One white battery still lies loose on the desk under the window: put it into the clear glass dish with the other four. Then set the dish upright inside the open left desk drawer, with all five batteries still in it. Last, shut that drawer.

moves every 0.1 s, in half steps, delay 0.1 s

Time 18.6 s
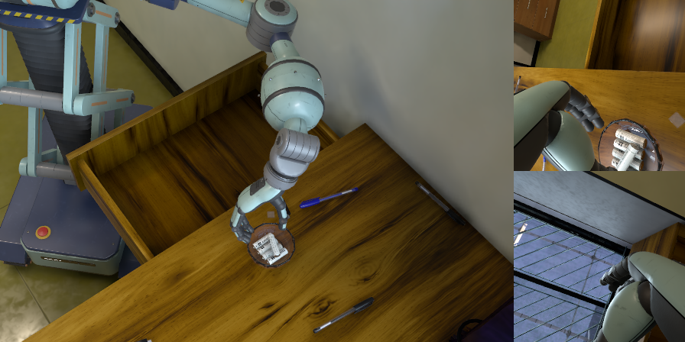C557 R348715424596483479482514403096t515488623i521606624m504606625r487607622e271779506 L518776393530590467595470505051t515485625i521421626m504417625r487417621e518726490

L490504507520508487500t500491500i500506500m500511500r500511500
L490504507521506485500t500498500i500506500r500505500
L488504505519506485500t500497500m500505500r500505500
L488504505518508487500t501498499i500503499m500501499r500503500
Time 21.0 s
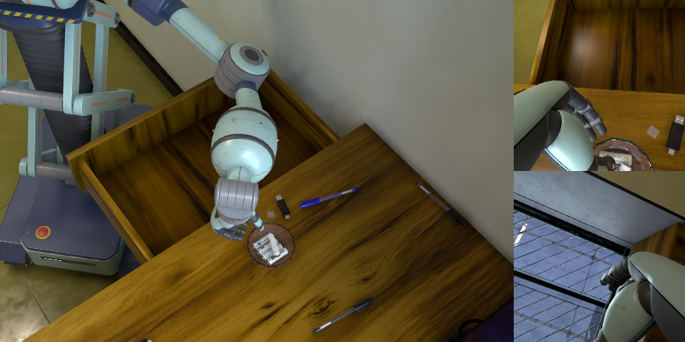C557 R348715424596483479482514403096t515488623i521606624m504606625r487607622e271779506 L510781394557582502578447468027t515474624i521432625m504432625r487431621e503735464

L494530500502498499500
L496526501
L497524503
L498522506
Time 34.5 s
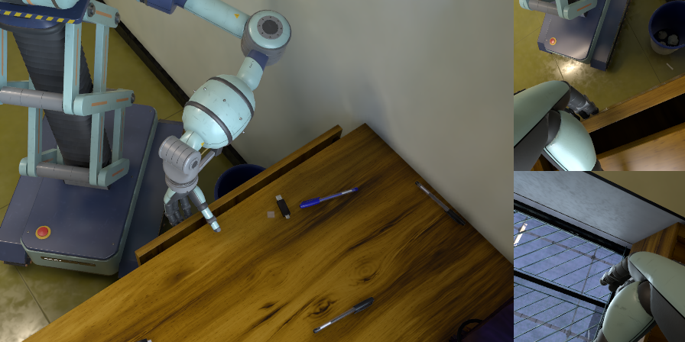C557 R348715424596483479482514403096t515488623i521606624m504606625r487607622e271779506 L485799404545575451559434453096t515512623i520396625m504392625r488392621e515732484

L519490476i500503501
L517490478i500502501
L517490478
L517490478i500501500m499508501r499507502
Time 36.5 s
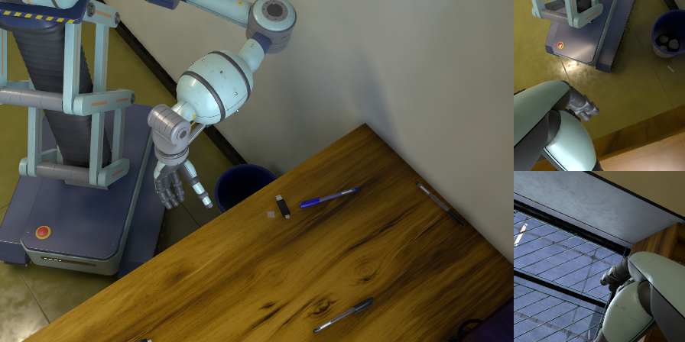C557 R348715424596483479482514403096t515488623i521606624m504606625r487607622e271779506 L479782410546574450559433455096t515512623i521396625m504394625r488394622e517725487

hold
hold
hold
hold
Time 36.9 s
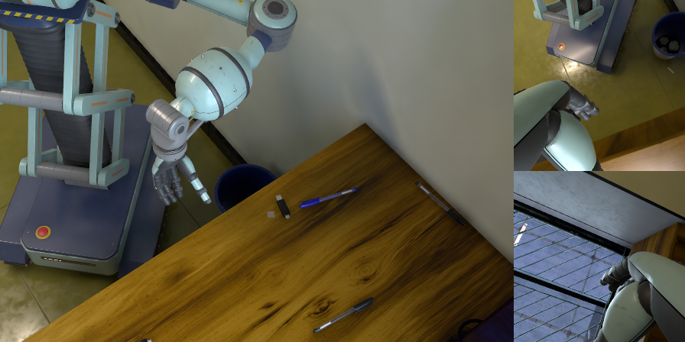C557 R348715424596483479482514403096t515488623i521606624m504606625r487607622e271779506 L479781411546574450559433455096t515512623i521396625m504394625r488393622e518724488

hold
hold
hold
hold
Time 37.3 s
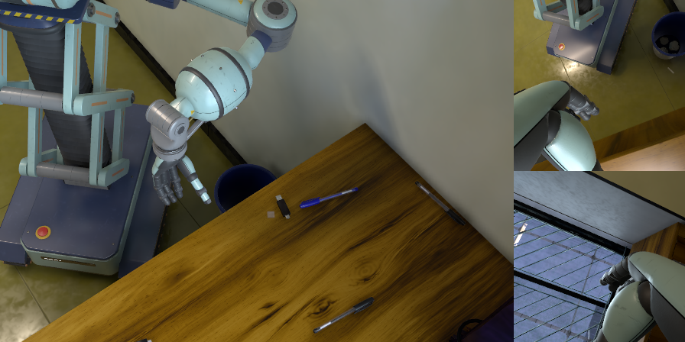C557 R348715424596483479482514403096t515488623i521606624m504606625r487607622e271779506 L479781411546574450559433455096t515512623i521396625m504394625r488393622e518724488

hold
hold
hold
hold
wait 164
done
